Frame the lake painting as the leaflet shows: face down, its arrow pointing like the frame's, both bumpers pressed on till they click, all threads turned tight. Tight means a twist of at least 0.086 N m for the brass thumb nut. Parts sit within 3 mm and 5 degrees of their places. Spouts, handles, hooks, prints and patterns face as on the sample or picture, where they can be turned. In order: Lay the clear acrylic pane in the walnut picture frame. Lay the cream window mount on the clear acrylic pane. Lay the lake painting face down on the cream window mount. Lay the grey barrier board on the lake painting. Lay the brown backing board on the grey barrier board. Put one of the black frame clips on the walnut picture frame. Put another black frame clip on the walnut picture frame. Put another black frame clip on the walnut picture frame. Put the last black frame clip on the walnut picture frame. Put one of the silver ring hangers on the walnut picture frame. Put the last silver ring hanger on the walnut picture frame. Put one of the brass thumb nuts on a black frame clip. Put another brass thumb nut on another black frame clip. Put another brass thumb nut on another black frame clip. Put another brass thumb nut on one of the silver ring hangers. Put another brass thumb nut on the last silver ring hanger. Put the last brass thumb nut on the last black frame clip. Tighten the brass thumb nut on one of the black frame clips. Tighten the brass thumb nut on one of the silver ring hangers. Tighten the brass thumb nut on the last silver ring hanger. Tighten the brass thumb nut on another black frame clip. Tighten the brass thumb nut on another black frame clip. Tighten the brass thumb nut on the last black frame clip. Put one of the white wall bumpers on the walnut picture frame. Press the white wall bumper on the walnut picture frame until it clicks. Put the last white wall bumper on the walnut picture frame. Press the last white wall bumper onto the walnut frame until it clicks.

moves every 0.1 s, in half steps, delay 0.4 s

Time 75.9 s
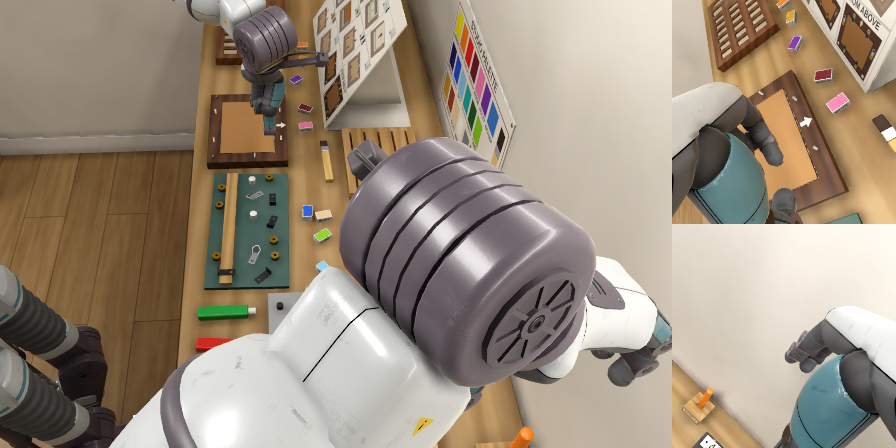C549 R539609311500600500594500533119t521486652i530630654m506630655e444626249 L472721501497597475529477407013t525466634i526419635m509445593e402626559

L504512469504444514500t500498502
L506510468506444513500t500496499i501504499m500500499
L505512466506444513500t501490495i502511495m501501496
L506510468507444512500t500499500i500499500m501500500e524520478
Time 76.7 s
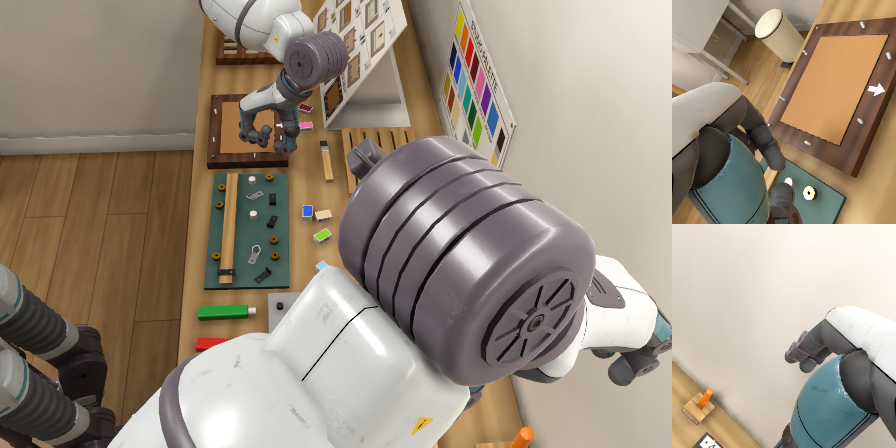C549 R539610311500600500594500533119t521486652i530630654m506630655e444626249 L474726487501598480592491463000t525458631i528429632m509446590e414639548

L508514467511448510500
L509518464510452508500
L511524460509460506500
L510526463508474505500
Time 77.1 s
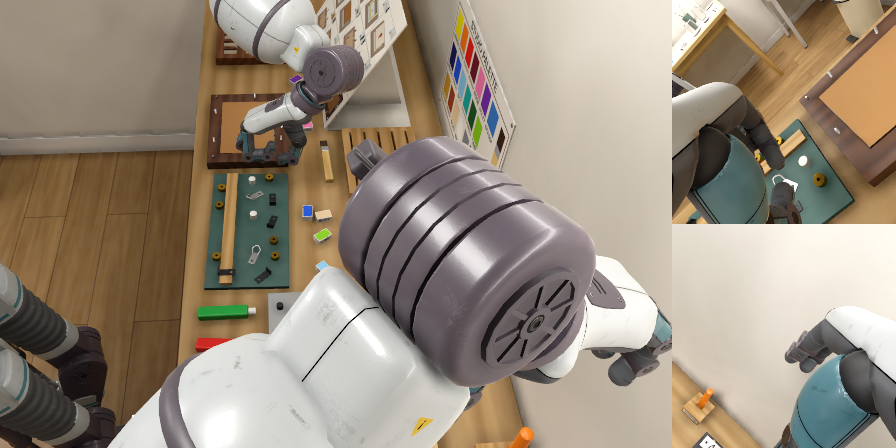C549 R539610311500600500594500533119t521486652i530630654m506630655e444626249 L475729481500599488600501504006t524461633i526422635m509446593e418644543

L508526471507486503500
L504522479
L502516492500498500500
hold
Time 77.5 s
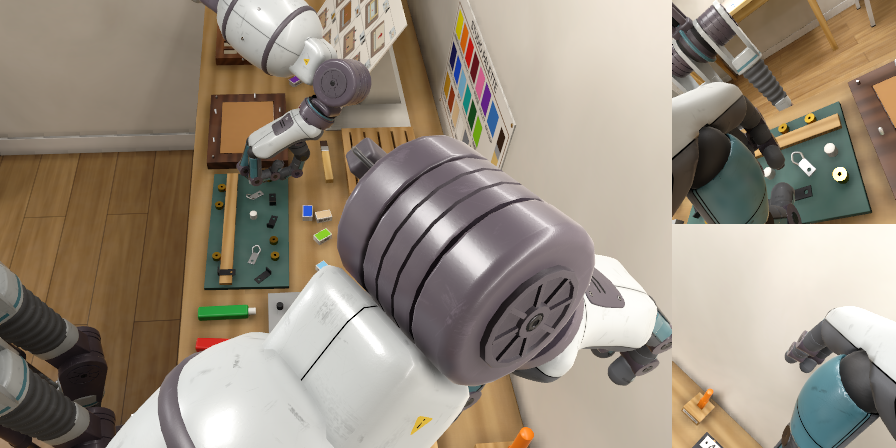C549 R539610311500600500594500533119t521486652i530630654m506630655e444626249 L477733473496600496593505536006t524461633i526422635m509446593e420649539

L500502500
hold
hold
L500500500
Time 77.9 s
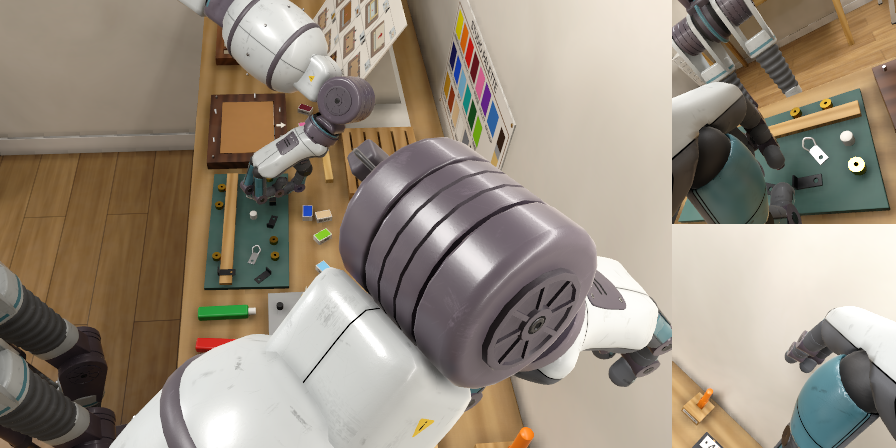C549 R539610310500600500594500533119t521486652i530630654m506630655e444626249 L478737469495600498591505540006t524461633i526422635m509446593e422651537

L496504505500502500500
L490510511500504500500
L487516513500504500500
L488518512
L493520507500502500500
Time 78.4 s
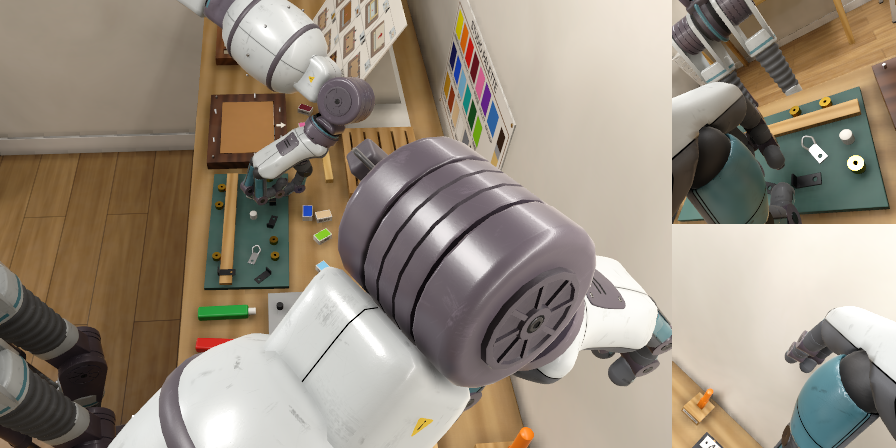C549 R539610311500600500594500533119t521486652i530630654m506630655e444626249 L478738469495600498592505540006t524461633i526422635m509446593e421651537

L498520504
L500520500
L500518500
L500510500
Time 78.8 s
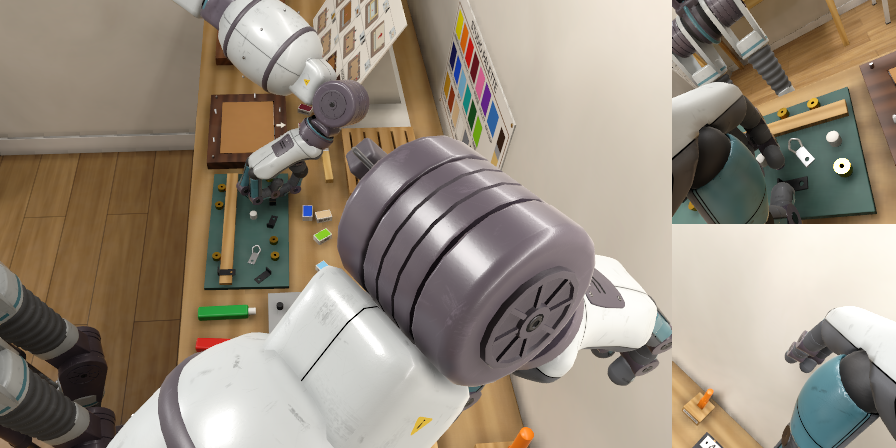C549 R539610311500600500594500533119t521486652i530630654m506630655e444626249 L475741472495600498592505538006t524461633i526422635m509446593e420652537

hold
Li500500501
Lt500501501
Lt500499501i500501501
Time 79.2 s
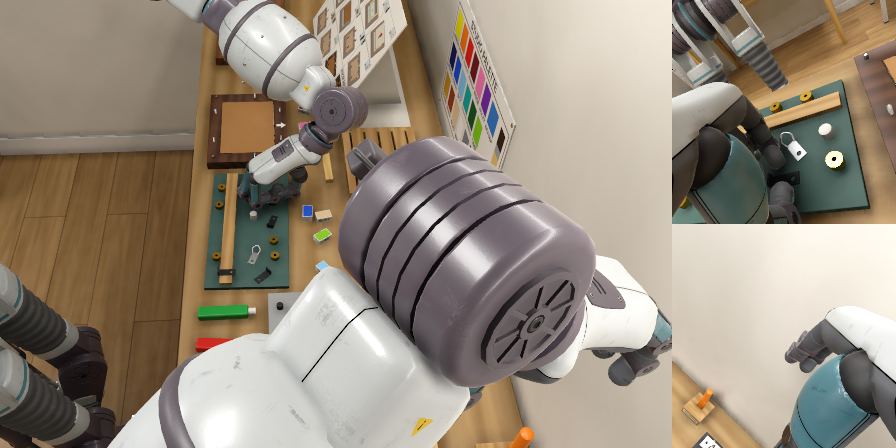C549 R539610311500600500594500533119t521486652i530630654m506630655e444626249 L475744472495600498593505538006t524460632i526422635m509446593e420653537

L500504500t500496501i500504501
L500502500
L500502500t500496500i500505500
Lt500497500i501505500
L501500502t500497500i501505500
L500500500t500502500i500500501
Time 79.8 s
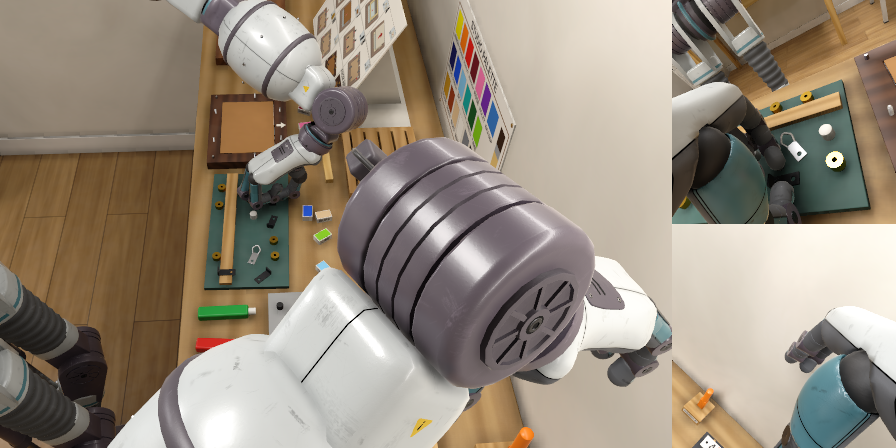C549 R539610311500600500594500533119t521486652i530630654m506630655e444626249 L475744472495600498593505538002t524458633i527425635m509446593e420653537

Lt500500499i500501499m500500499
Lt500498498i500502498m500501496
Lt501496498i501504498
Lm500500496
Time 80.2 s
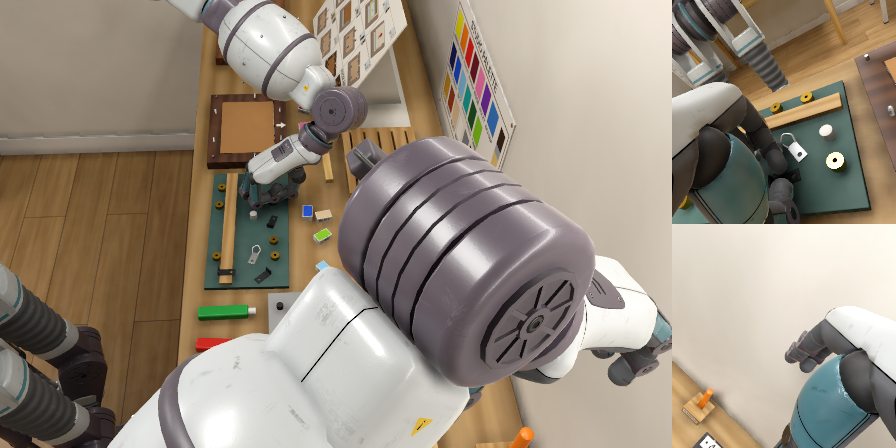C549 R539610311500600500594500533119t521486652i530630654m506630655e444626249 L475744472495600498593505538000t524457634i527429636m509446593e420653537

Lm500500496
Lt500496499i500504499m500500496
Lm500500496
L500498500m500500496
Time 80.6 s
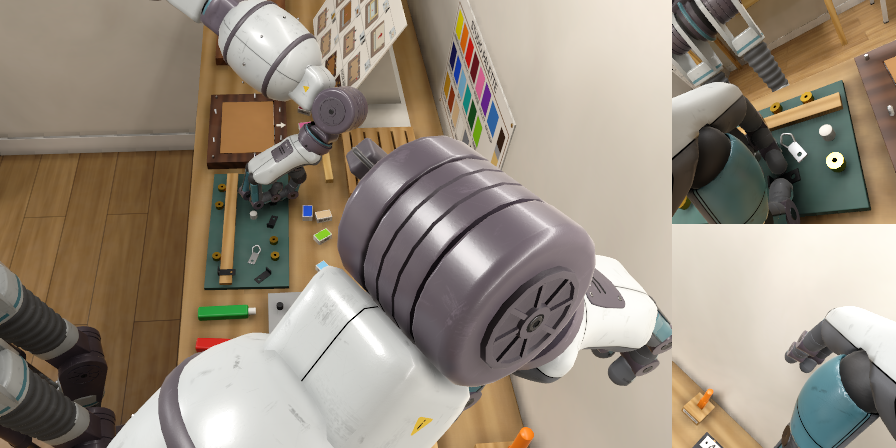C549 R539610311500600500594500533119t521486652i530630654m506630655e444626249 L475744472495600498593505538000t524457633i527429635m509447589e420653537

L500496500
L501488502m500499497
L499480503500498500500
L492472514500490500500
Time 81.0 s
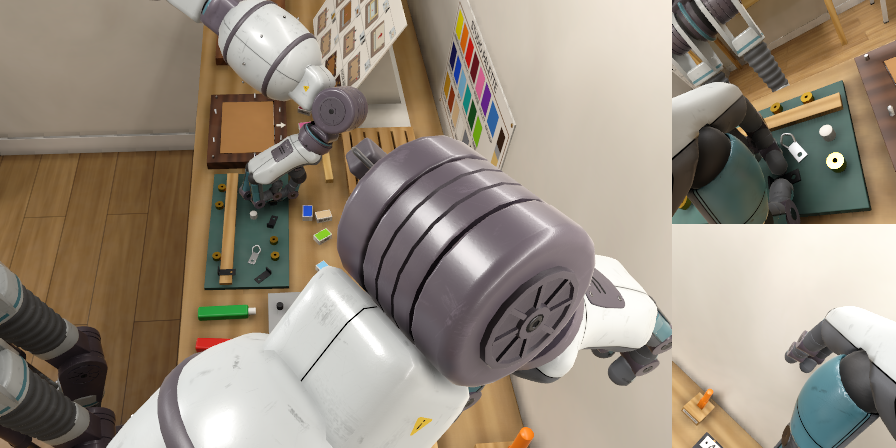C549 R539610311500600500594500533119t521486652i530630654m506630655e444626249 L475744472495600498593505538000t524457633i527429636m509446584e420653537

L486468530500480500500
L479466550498470501500
L471468567498460501500
L465472580497450499500
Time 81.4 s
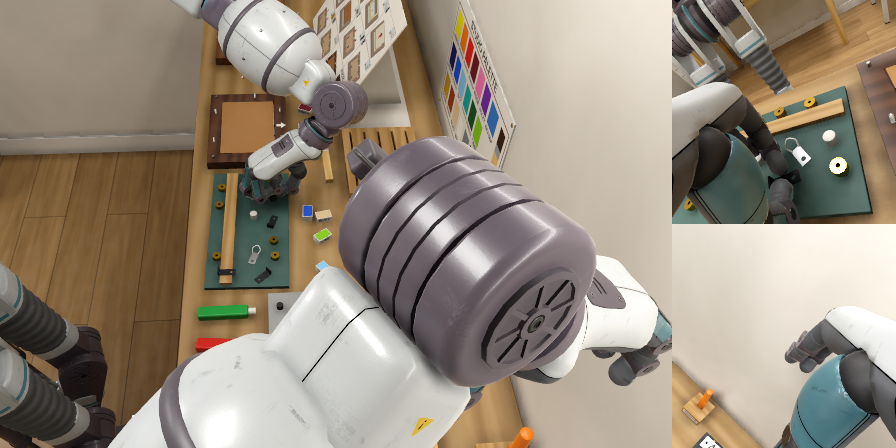C549 R539610310500600500594500533119t521486652i530630654m506630655e444626249 L475740473495600498591505540000t524457633i527429636m509445581e418651539

L462476587497446499500
L458478589498444501500
L457482587500444500500
L458486589500446500500
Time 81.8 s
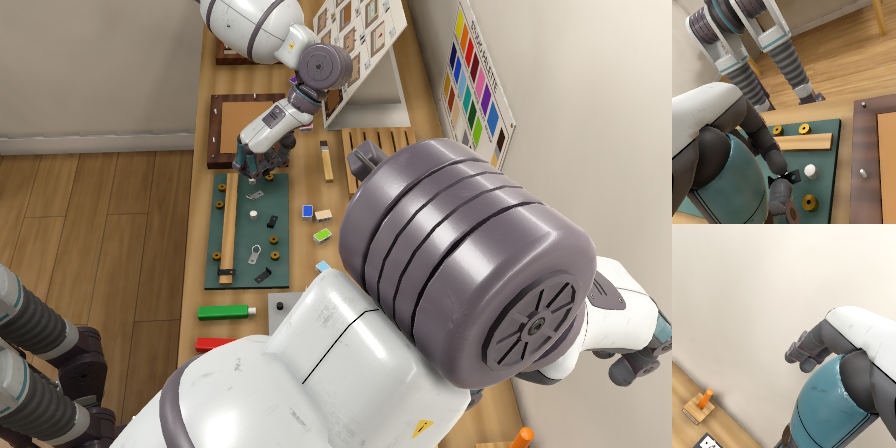C549 R539610311500600501594500533119t521486652i530630654m506630655e444627249 L469733487496600496576505565000t524457633i527429636m509445581e402647551

L458492589498446501500
L458500589497444499500
L458506589499446498500
L461516582500450500500
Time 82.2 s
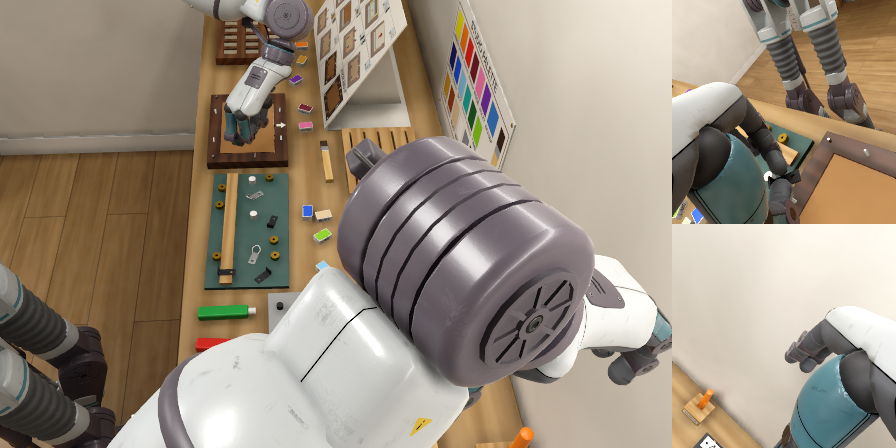C549 R539610311500600501594500533119t521486652i530630654m506630655e444627249 L461728506498600496542505591000t524457633i527429636m509445581e378640563

L465524573500454500500e431470510
L473528556502462499500
L485526540502474499500
L493520519500486500500
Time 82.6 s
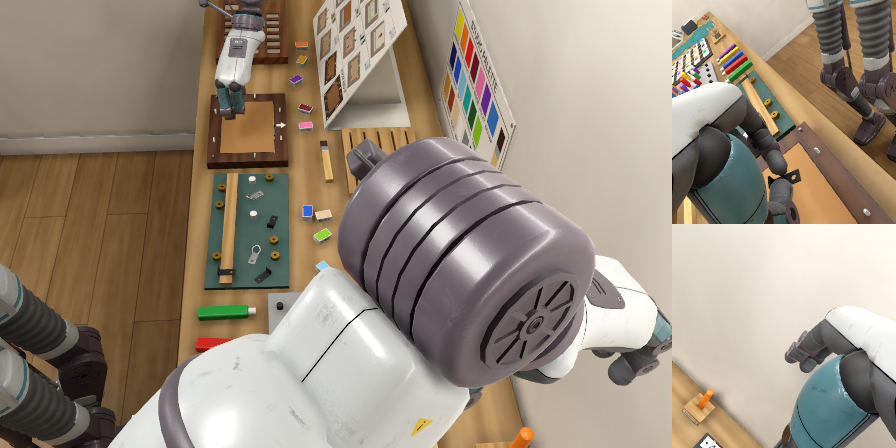C549 R539610311500600501594500533119t521486652i530630654m506630655e444627249 L452730525500600494503506600000t524457633i527429636m509445581e357633567

L498512508
L499504503
hold
hold
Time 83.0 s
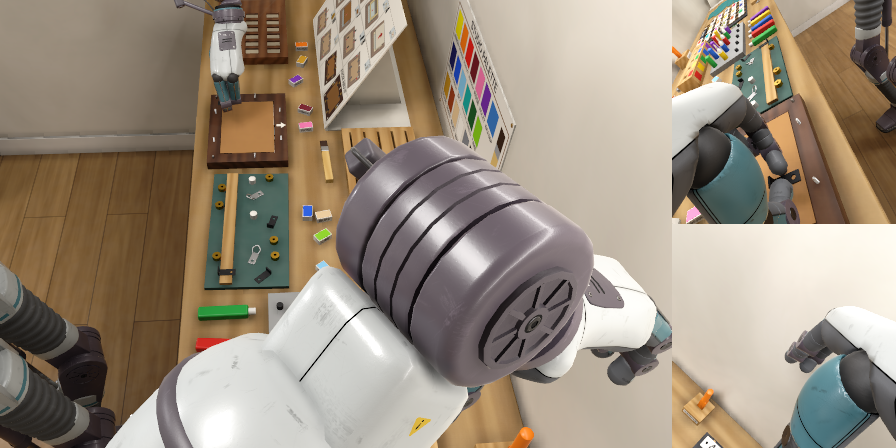C549 R539610311500600500594500533119t521486652i530630654m506630655e444626249 L448735534501600495481505598000t524457633i527429636m509445581e349630568

hold
L493504497500498500500
L487508494
L484508493
L488508496
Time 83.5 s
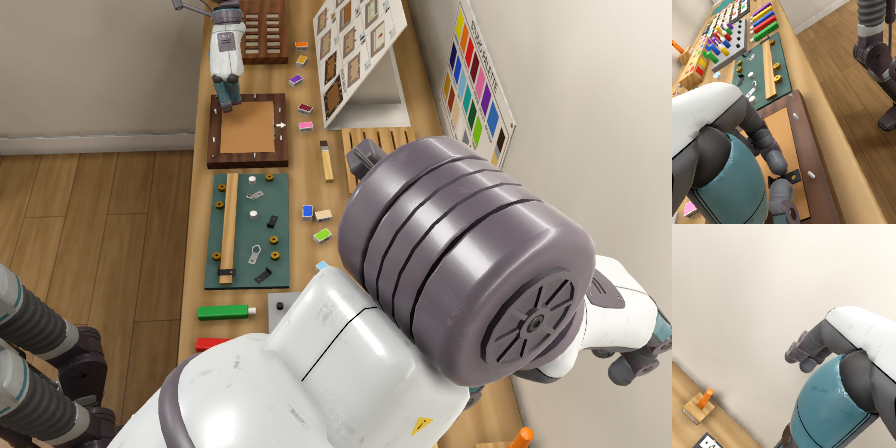C549 R539610311500600500594500533119t521486652i530630654m506630655e444626249 L448736534501600495481505598000t524457633i527429636m509445581e349630568

L493506497
hold
L500504500
L500506500
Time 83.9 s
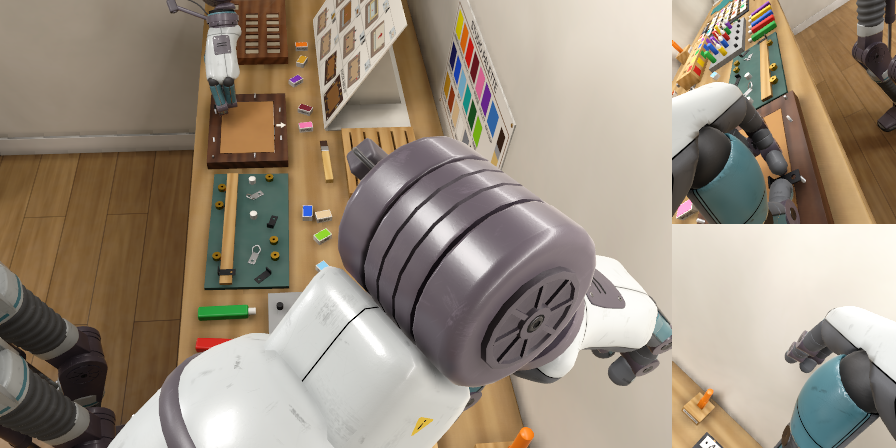C549 R539610311500600500594500533119t521486652i530630654m506630655e444626249 L445737533501600495480505598000t524457633i527429636m509445581e347630568

L499510498
L500510500
L500512500
L500512500t501497499i501503499
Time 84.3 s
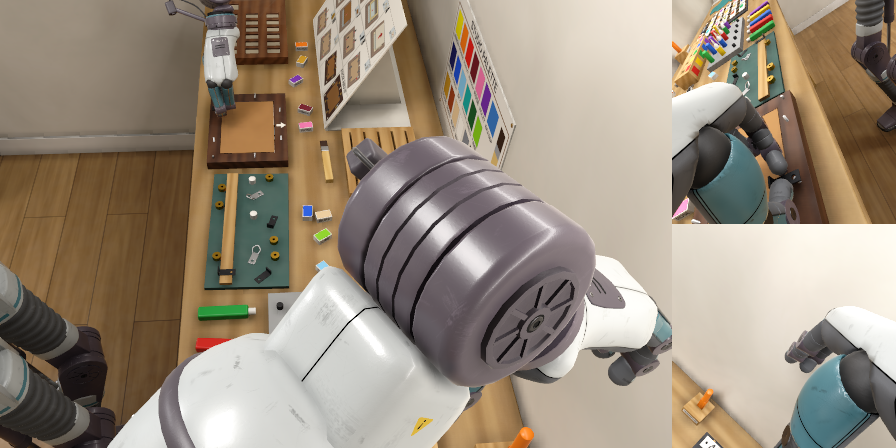C549 R539610311500600500594500533119t521486652i530630654m506630655e444626249 L445738533501600495480505598000t524457633i527429636m509445581e347630568

Lt500499500i500501500
Lt500501500i500499500
hold
Lt500502500i500498500
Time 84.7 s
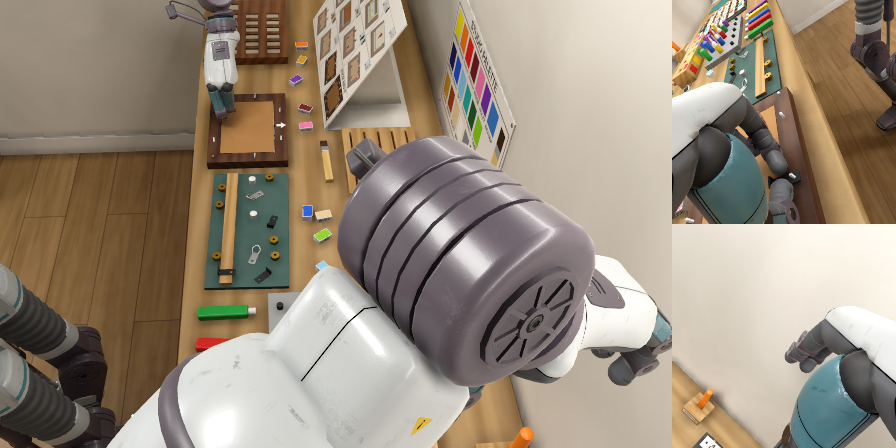C549 R539610311500600500594500533119t521486652i530630654m506630655e444626249 L445741533501600495480505598000t524457633i527429636m509445581e348632568

hold
Lt500504500i499496500
Lt500504500i499496500
Lt500504500i499496500
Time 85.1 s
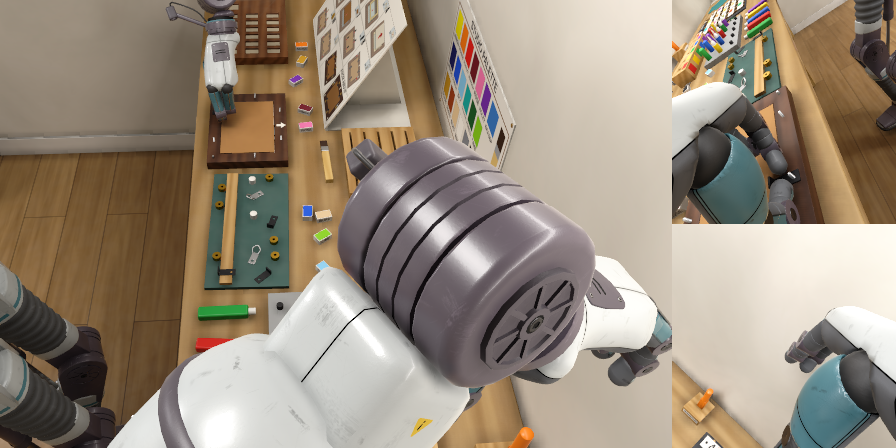C549 R539610311500600500594500533119t521486652i530630654m506630655e444626249 L445741533501600495480505598000t524458633i527428635m509445581e348632568

Lt500503500
Lt500503501i500500501
L500494500
L501486502
L506478501t500498500i500499500m500500503
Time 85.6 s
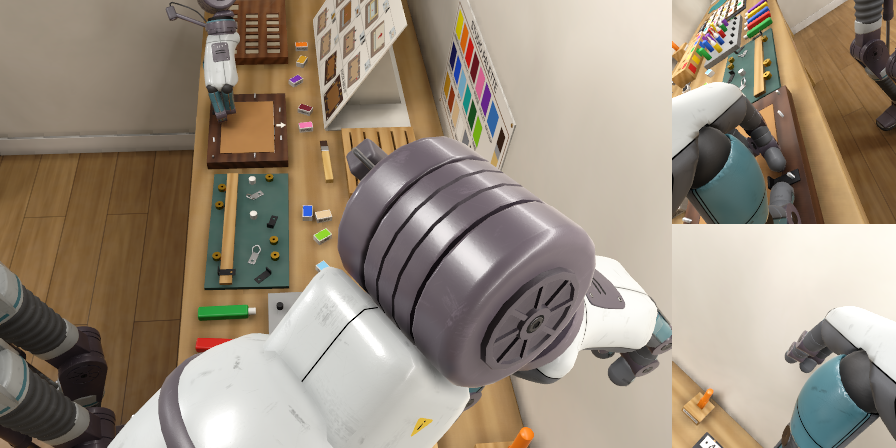C549 R539610311500600500594500533119t521486652i530630654m506630655e444626249 L445741533501600495480505598006t524462633i526424635m509445581e348632568

L510476501t500496499i500499499m500500507
L514480503m500500508
L514486503m500500507
L510494501t500499500m500500505
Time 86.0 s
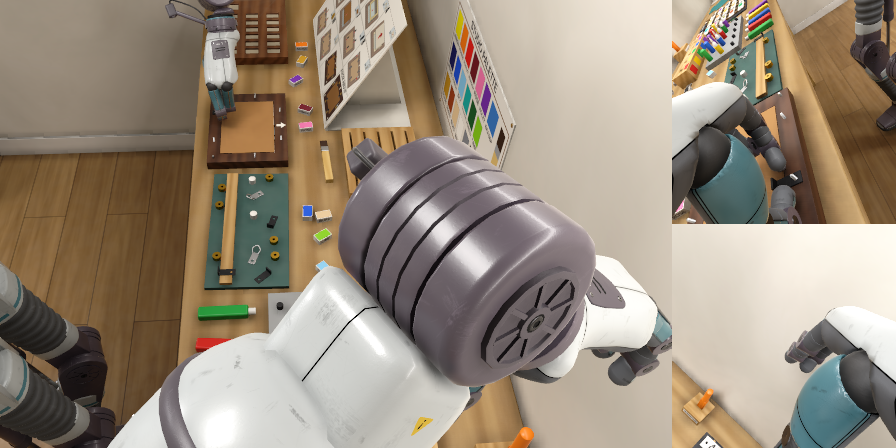C549 R539610311500600500594500533119t521486652i530630654m506630655e444626249 L445738533501600495480505598008t524463634i526424636m509445582e347630568

Li500501500
L500500500
hold
Lt500502500i500498500
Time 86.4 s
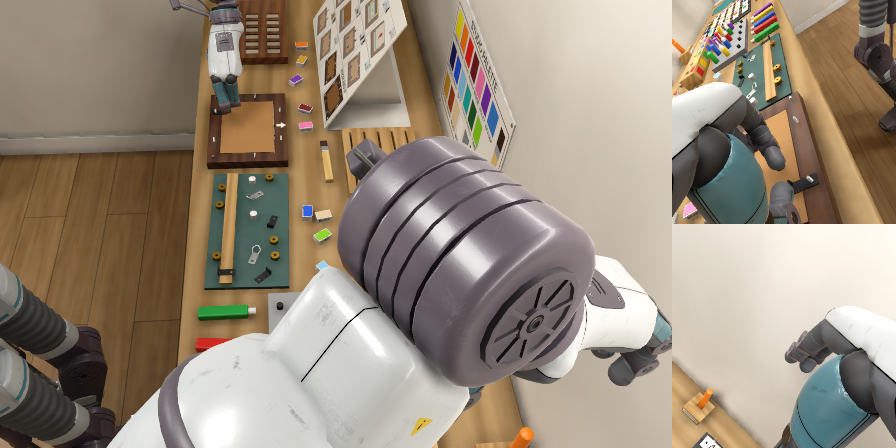C549 R539610311500600500594500533119t521486652i530630654m506630655e444626249 L448735533501600495480505598005t524460633i526424635m509446591e349630568

L504496491500506500500t500504500i499496500
L509492480500512500500
L519484462500524500500t500502500
L525478445500534500500i500499500
L529476428500542500500
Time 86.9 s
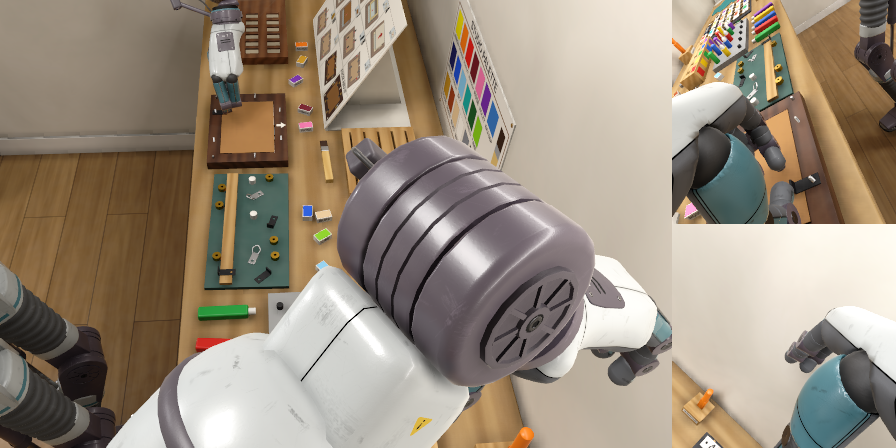C549 R539610311500600500594500533119t521486652i530630654m506630655e444626249 L448735533501600495482505598007t524461633i526423635m509446592e349630568

L528478419500548500500
L528482412500550500500e584522488
L527488411500552500500
L525494412501552502500
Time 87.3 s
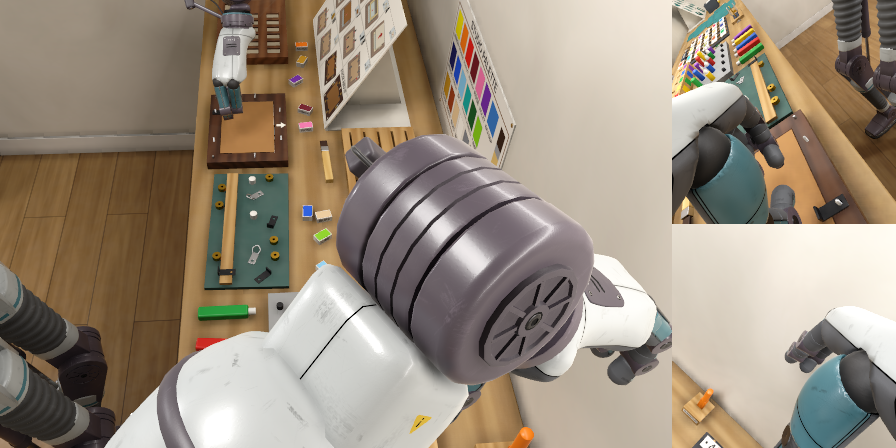C549 R539610311500600500594500533119t521486652i530630654m506630655e444626249 L452731522500600494506505600010t524463633i526420635m509446592e358634567

L526498409501550502500
L526504409500550500500
L529508409500550500500
L530510411501550502500
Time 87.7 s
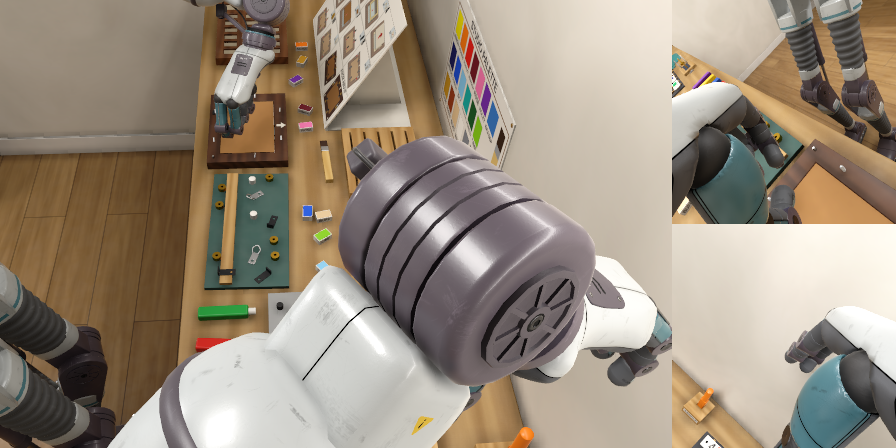C549 R539610311500600500594500533119t521486652i530630654m506630655e444626249 L458728503499600495544505590010t524463633i526420635m509446592e377639563

L533512412501550502500
L536514414501550502500e606518435
L536516414500550500500e604514429
L535518420502548499500
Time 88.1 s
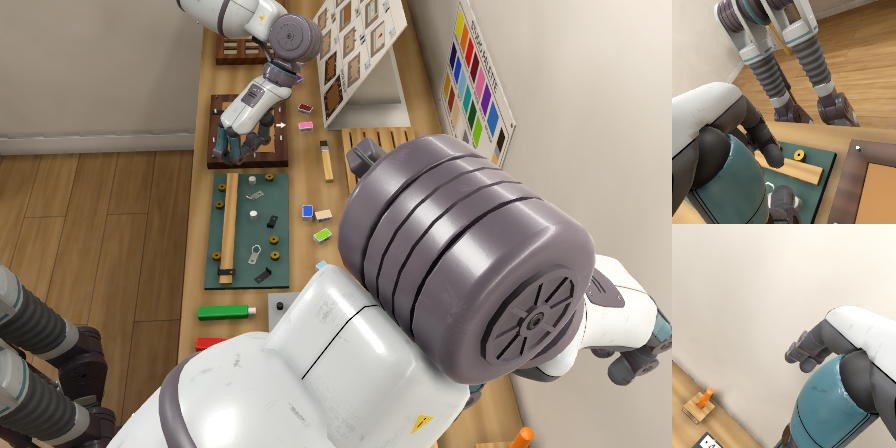C549 R539610311500600500594500533119t521486652i530630654m506630655e444626249 L464729483497600496574505567010t524463633i526420635m509446592e398646554

L531522425503544501500
L528518443502536499500
L521518461500526500500
L511518479500514500500
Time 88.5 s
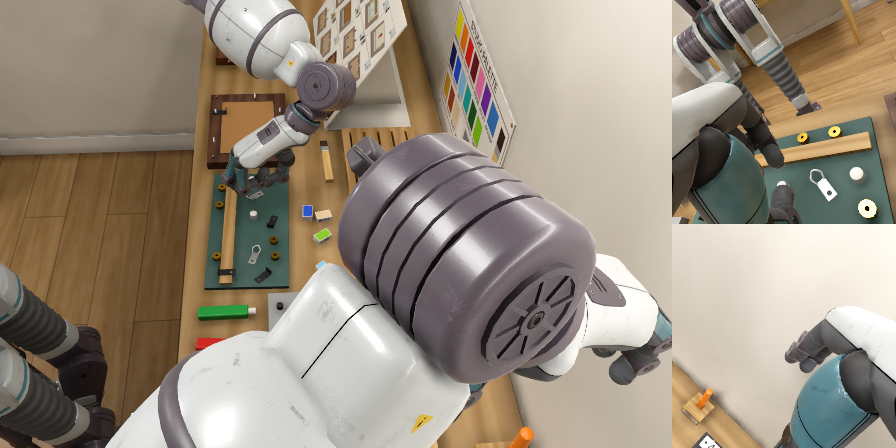C549 R539610311500600500594500533119t521486652i530630654m506630655e444626249 L471733465495600497594506535010t524463633i526420635m509446592e420650538

L504514491
hold
hold
hold
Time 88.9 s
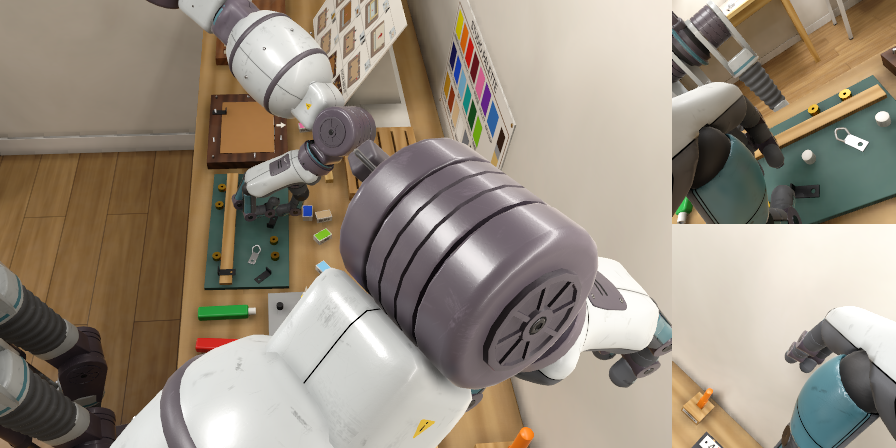C549 R539610310500600500594500533119t521486652i530630654m506630655e444626249 L476737455494600499599506515010t524463633i526420635m509446592e431653527

L498502501
L498508508
L498516515
L498522513
L500524507
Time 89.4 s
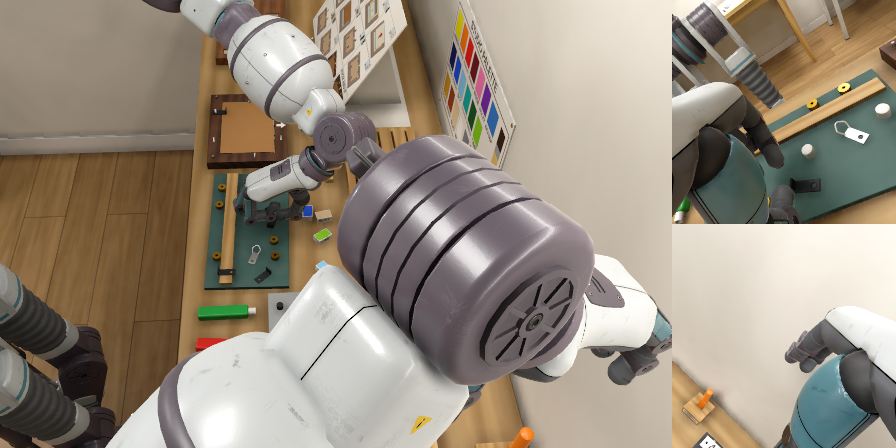C549 R539610311500600500594500533119t521486652i530630654m506630655e444626249 L476738455495600499599505515010t524463633i526420635m509446592e431653527

L499522503
L501520502
L500512500
hold
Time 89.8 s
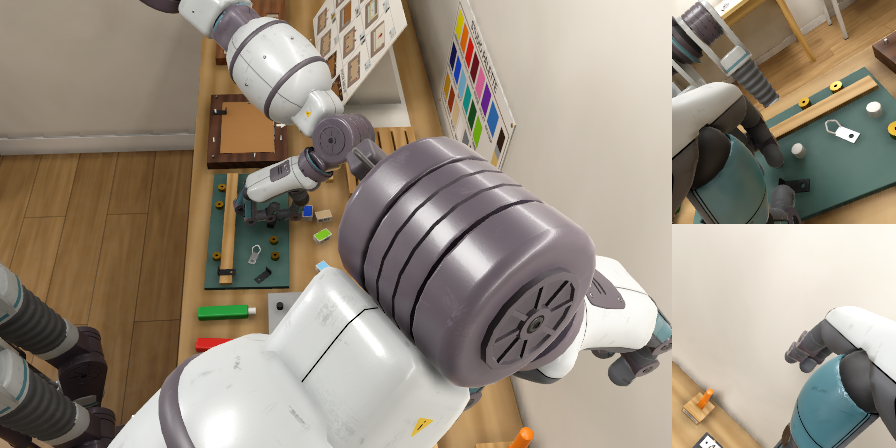C549 R539610311500600500594500533119t521486652i530630654m506630655e444626249 L475742457494600499599506515010t524463633i526420635m509446592e430655527

hold
hold
Lt500497501i500503500
L500502500t500496501i500505500
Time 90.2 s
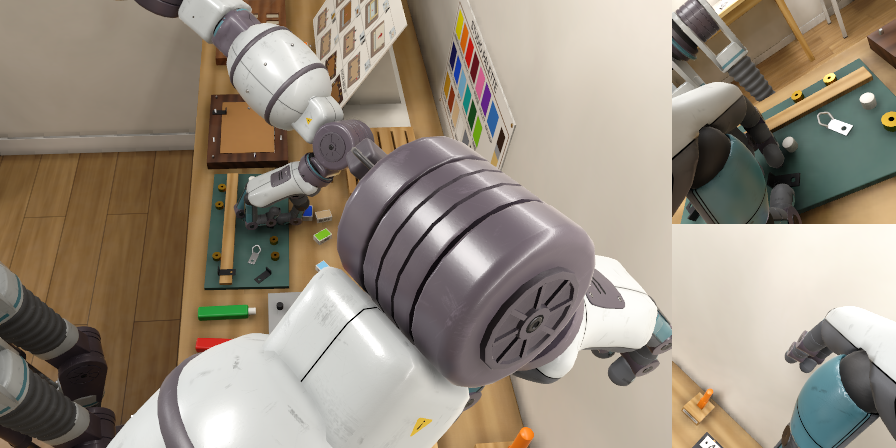C549 R539610310500600500594500533119t521486652i530630654m506630655e444626249 L476744457495600499599505515009t524463632i526420635m509446592e429655527

hold
Lt500497500i500505500
Li500505500
Lt500498500
L499500498t500497500i500504500
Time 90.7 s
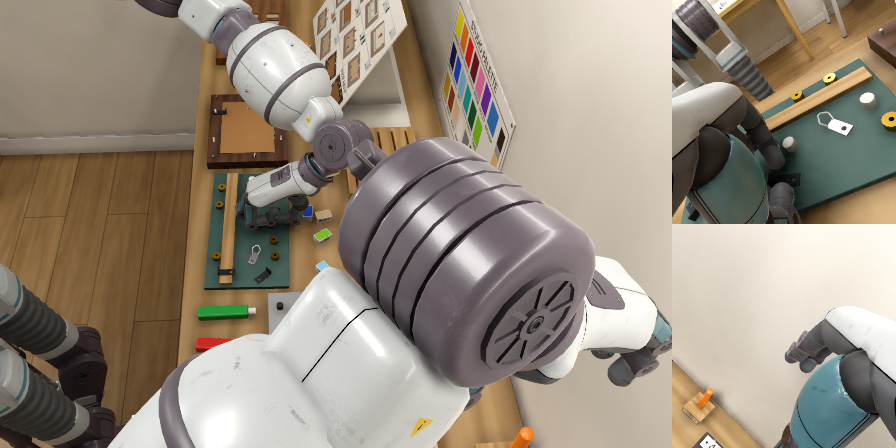C549 R539610311500600500594500533119t521486652i530630654m506630655e444626249 L476744458495600499599505515004t524460633i526424635m509446592e430655527

Lt500497501i500504501
L500502500t500501500i500499500
Lt500499499i500501499
Lt501498498i501503498m500500496
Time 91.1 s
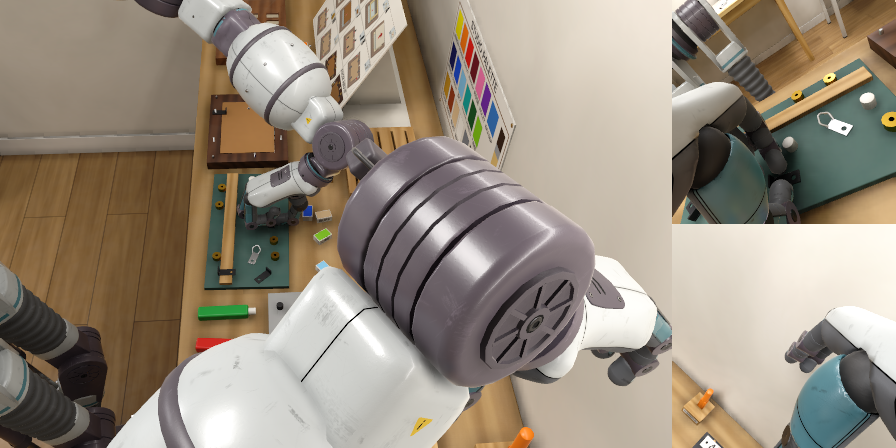C549 R539610311500600500594500533119t521486652i530630654m506630655e444626249 L476744457495600499599505515000t524458633i527429635m509446592e430655527

hold
Lt501497499
Lm500500496
Lm500500496
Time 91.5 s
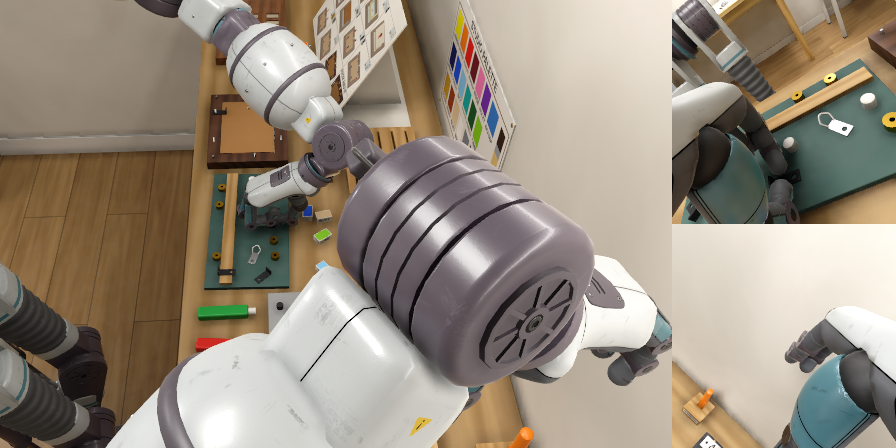C549 R539610311500600500594500533119t521486652i530630654m506630655e444626249 L476744457495600499599505515000t524458633i527429635m509446592e430655527

Lm500500496
Lm500500496
L500500500
L500496500
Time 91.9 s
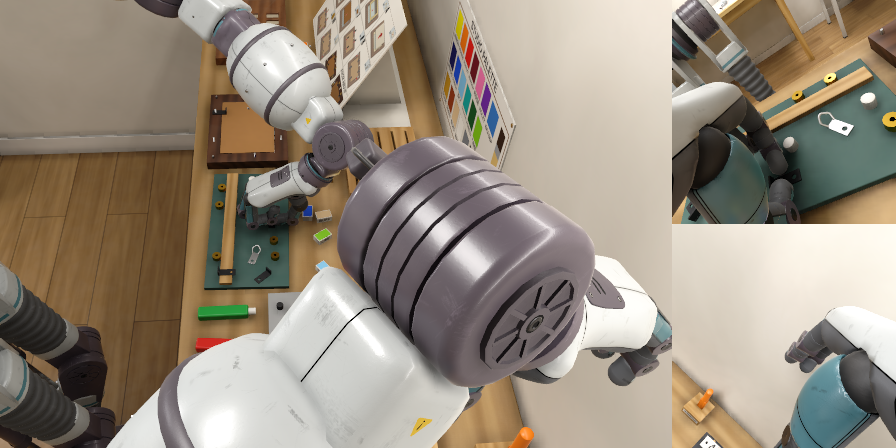C549 R539610311500600500594500533119t521486652i530630654m506630655e444626249 L476744457495600499599505515000t524458633i528430635m509446586e430655527

L501490502m500499498
L502480503
L504472514499500498500
L507466531495502496500
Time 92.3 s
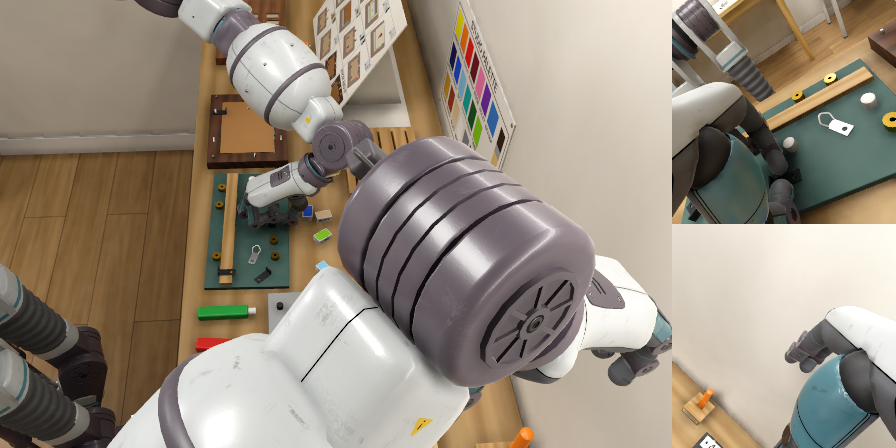C549 R539610311500600500594500533119t521486652i530630654m506630655e444626249 L476744457495600499599505515000t524458633i528430635m509445582e429655527

L510466550490510495500
L508468570483520492500
L503472581478528488500
L497476584477538481500
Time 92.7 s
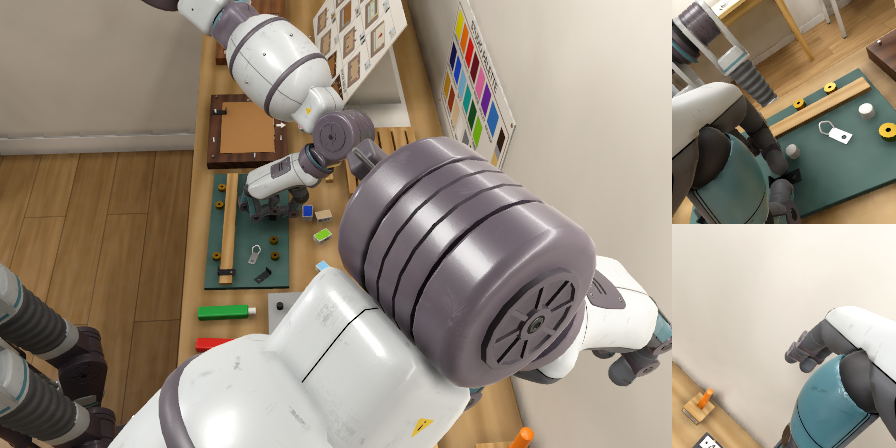C549 R539610310500600500594500533119t521486652i530630654m506630655e444626249 L477738461496600498599504514000t524458633i528430635m509444581e428652530

L489478585477544479500
L480480583478546476500
L475482581483548475500
L470482584491550477500
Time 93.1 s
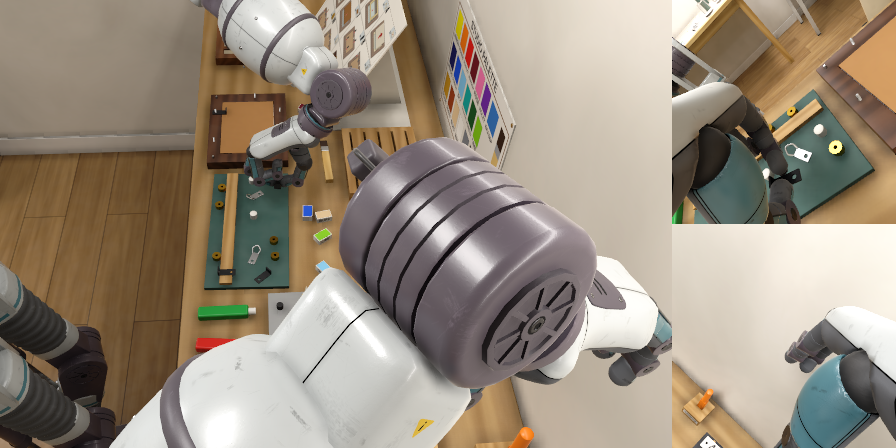C549 R539610311500600501594500533119t521486652i530630654m506630655e444626249 L478732477504598482600495493000t524458633i528430635m509444581e418645542

L466482586502550480500
L464484586511550484500
L463490581521550489500
L467494576529548494500e469466522
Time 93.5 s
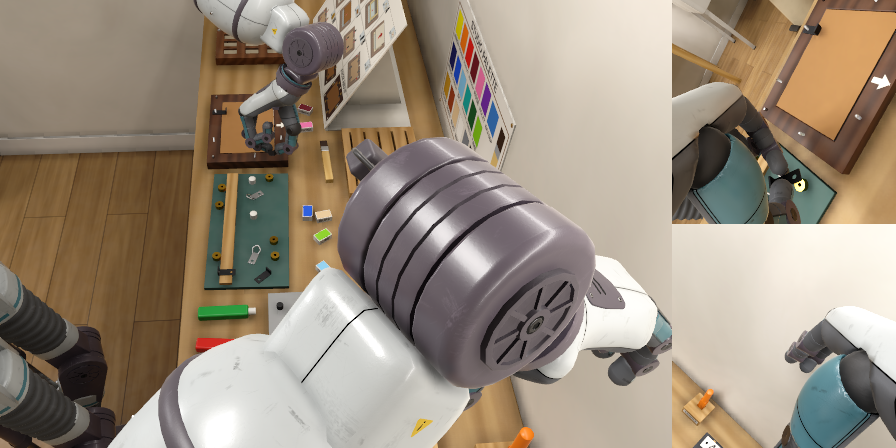C549 R539610311500600501594500533119t521486652i530630654m506630655e444627249 L473727494511594466588476460000t524458633i528430635m509444581e401638555

L475500574533546501500e487472513
L486508572535544504500e496482505
L500518568534544505500e506492499
L514530562531544504500e516498495
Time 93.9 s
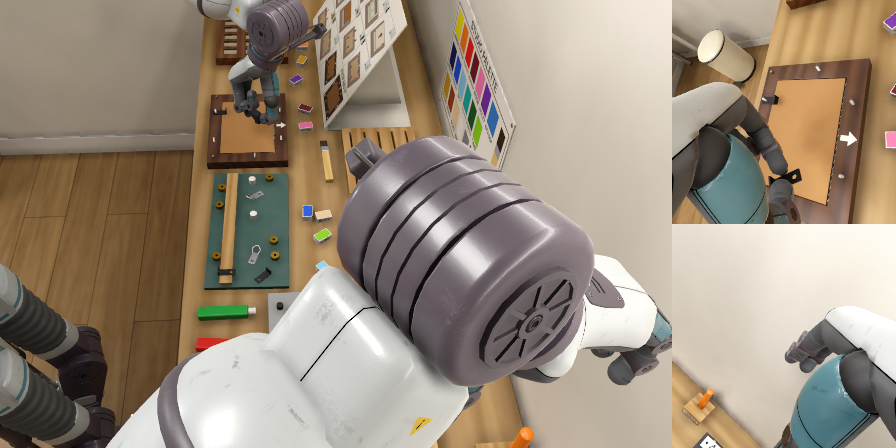C549 R539610311500600500594500533119t521486652i530630654m506630655e444626249 L466725513508596475564476427000t524458633i528430635m509444581e390630563

L523540549524540504500
L528538534515530502500
L523530521510520501500
L512522509
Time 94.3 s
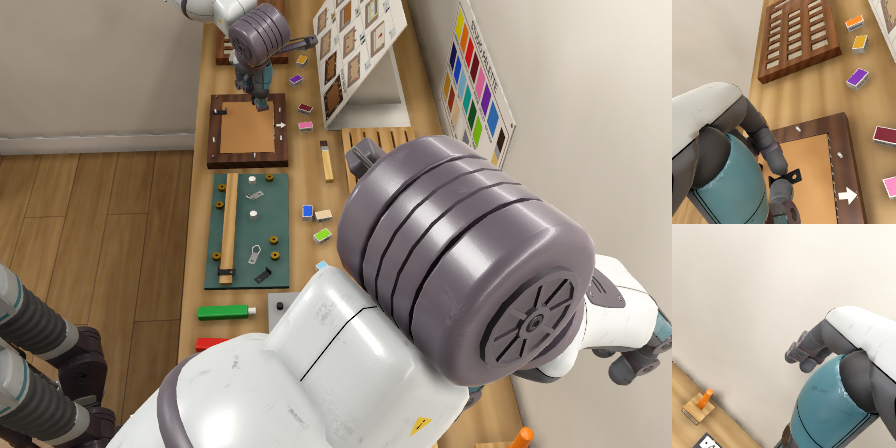C549 R539610311500600500594500533119t521486652i530630654m506630655e444626249 L465729529500600497535497407000t524458633i528430635m509444581e390627563

L506512501503502498500
hold
hold
hold
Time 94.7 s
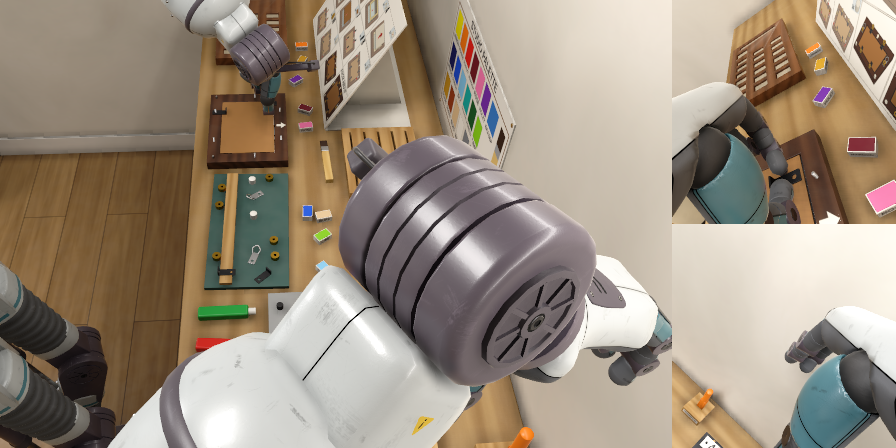C549 R539610311500600500594500533119t521486652i530630654m506630655e444626249 L469735535498600504520505402000t524458633i528430635m509444581e393628562

L500502500
hold
L500502500
hold
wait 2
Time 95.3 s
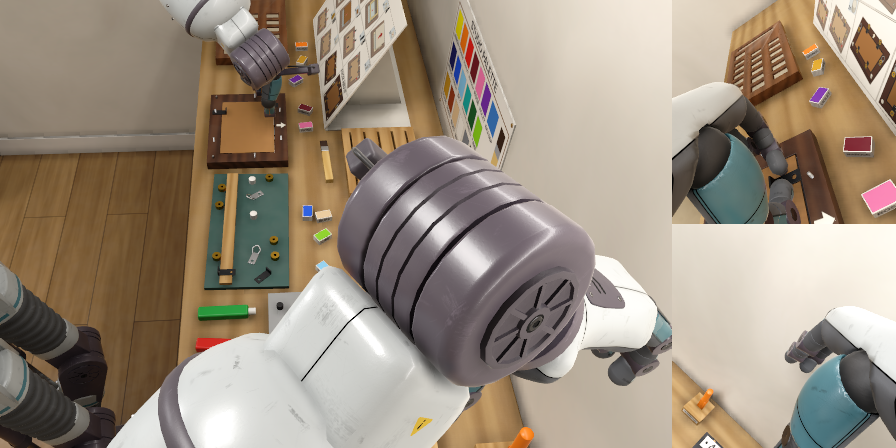C549 R539610311500600500594500533119t521486652i530630654m506630655e444626249 L470736535499600505520505402000t524458633i528430635m509444581e393629561

L507504503500502500500
L513508506500504500500
L511508507500504500500
L509506506
L505504504
L502502503
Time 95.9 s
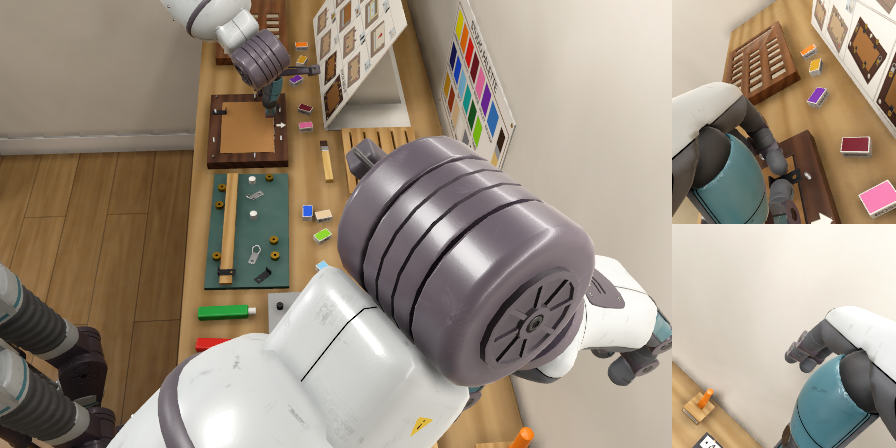C549 R539610311500600500594500533119t521486652i530630654m506630655e444626249 L471737535499600505518505402000t524458633i528430635m509444581e394629561

L501504502
L500506500
L500508500
L500510500
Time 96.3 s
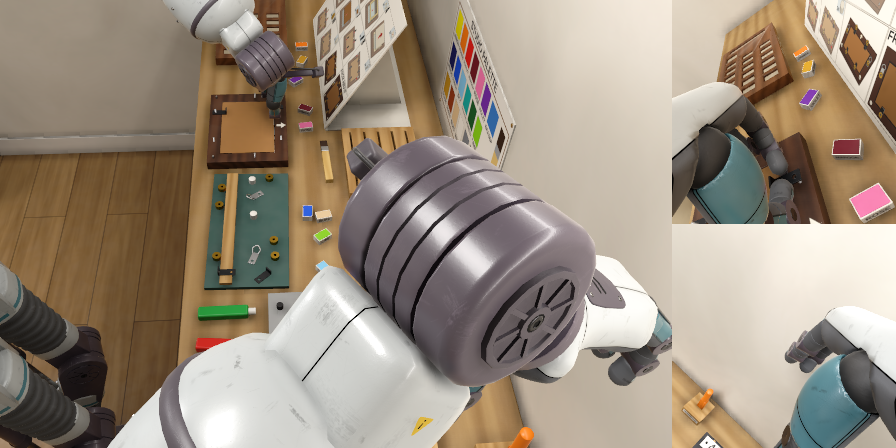C549 R539610311500600500594500533119t521486652i530630654m506630655e444626249 L472738536499600505517505402000t524458633i528430635m509444581e395630561

L500512500
L500510500
L500506500t500499500i500501500
Lt500501500i500499500
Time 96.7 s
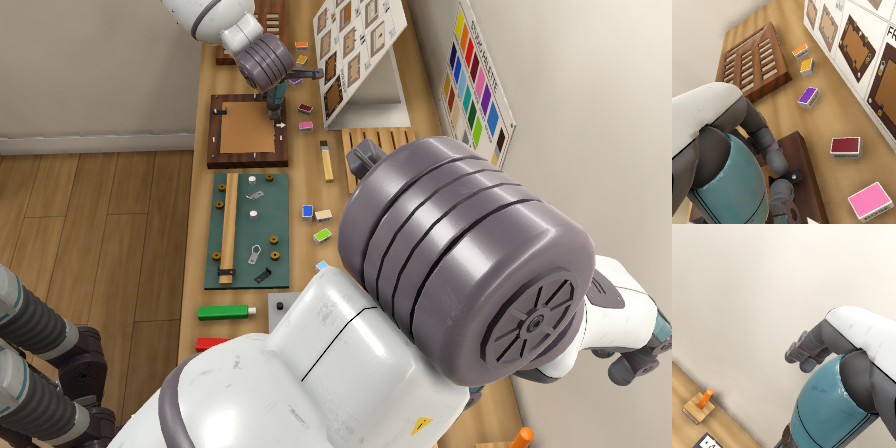C549 R539610311500600500594500533119t521486652i530630654m506630655e444626249 L472739536499600505517505402000t524458633i528430635m509444581e395630560

hold
Lt500502500i500498500
Lt500502500
Lt500503500i500497500
